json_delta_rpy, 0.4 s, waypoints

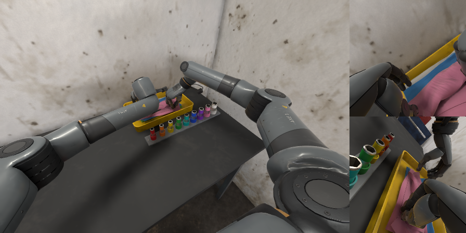R 690 -256 834, 17 0 -98, 11 99 2, 0, tips 17 38 124, 24 51 125, 6 50 126, -13 48 121. L 707 -97 871, 15 -1 -99, -98 -16 -14, 42, tips 17 -18 123, 26 -76 124, 6 -76 124, -15 -77 121. Base. Camera 127 -32 1310, 68 -28 -68, -38 -92 0

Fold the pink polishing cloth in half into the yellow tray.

{"right": {"position": {"x": 0.1, "y": 0.0, "z": -0.4}, "grip": 0.39, "thumb": {"thumb_x": -0.1, "thumb_y": -20.9, "thumb_z": -0.3}, "index": {"index_x": 2.3, "index_y": 24.7, "index_z": -0.6}, "middle": {"middle_x": 0.0, "middle_y": 23.3, "middle_z": -1.7}, "ring": {"ring_x": -1.7, "ring_y": 20.4, "ring_z": -0.1}}, "left": {"position": {"x": 0.0, "y": -0.3, "z": -0.3}, "thumb": {"thumb_x": -0.2, "thumb_y": 0.3, "thumb_z": 0.0}, "index": {"index_x": -0.2, "index_y": -0.1, "index_z": 0.0}, "middle": {"middle_x": 0.0, "middle_y": -0.3, "middle_z": -0.1}, "ring": {"ring_x": -0.3, "ring_y": 0.2, "ring_z": 0.0}}}
